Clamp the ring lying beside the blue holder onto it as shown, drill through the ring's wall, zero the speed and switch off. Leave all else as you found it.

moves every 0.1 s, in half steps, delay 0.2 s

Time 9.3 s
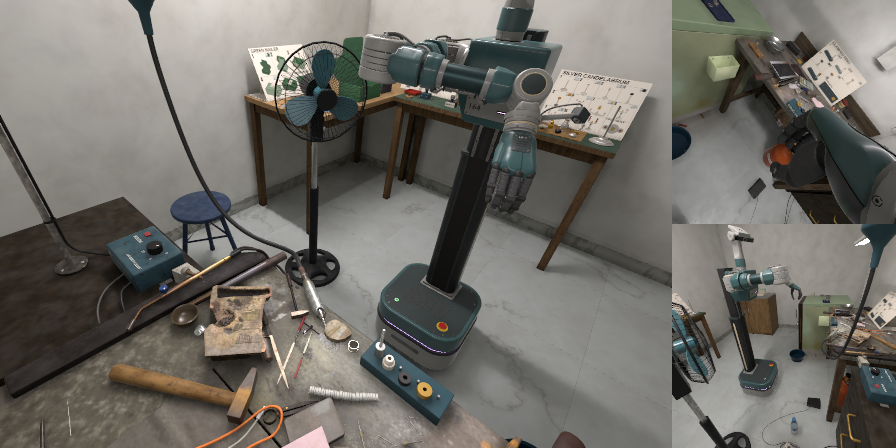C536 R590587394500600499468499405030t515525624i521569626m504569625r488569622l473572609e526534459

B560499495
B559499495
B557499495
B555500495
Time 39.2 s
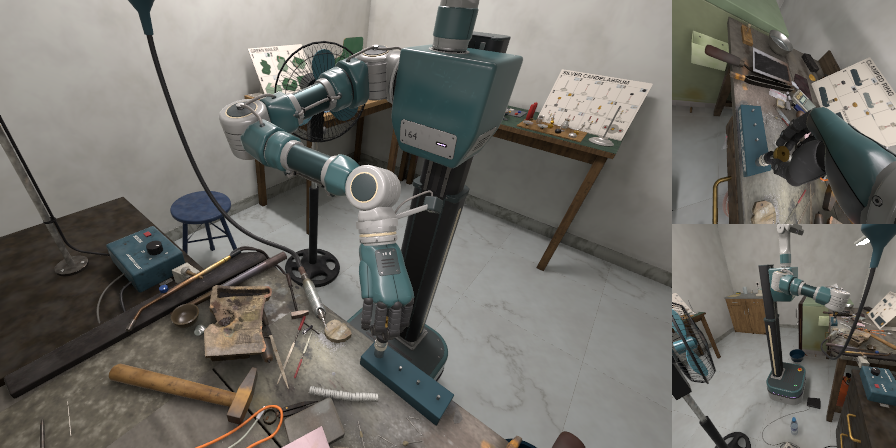C536 R525614339500600499520499402019t515529624i521562625m504564625r487558622l472560609e457564418

R504512499
R503514500
R503514500
hold
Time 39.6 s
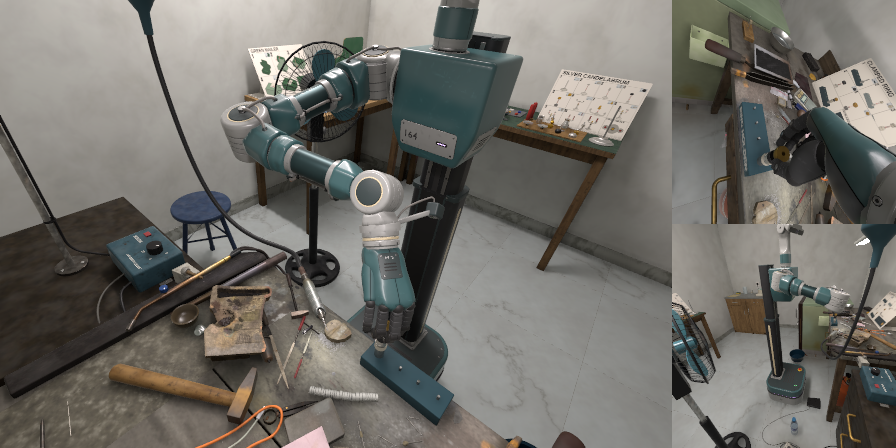C536 R526617339497600498520499402019t515529624i521562625m504564625r487558622l472560609e458565417

hold
hold
R503500500500522500500
R503500500500548500500
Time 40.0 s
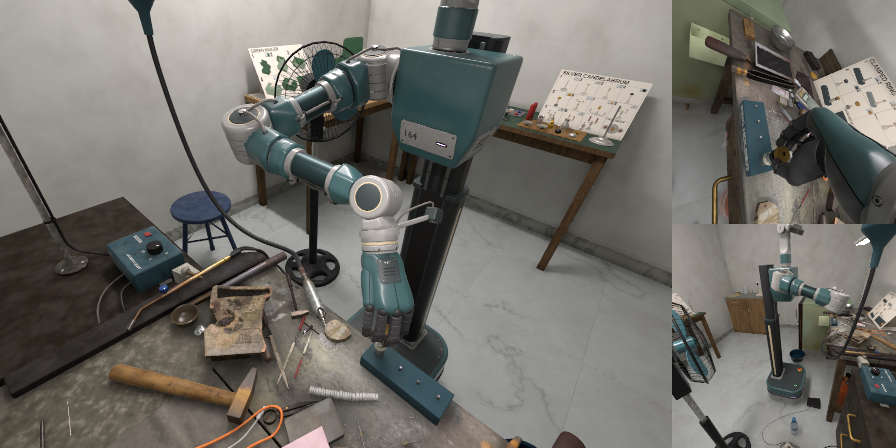C536 R526618339497600498520499402019t515530624i521562625m504565625r487558622l472560609e458566418

R503500498500580500500
R502500496501600502500t501509498i500494498m500494498
R500500497501614502500t501510497i500493498e571510428
R499500498501616502500t502511497m500493498e572470416
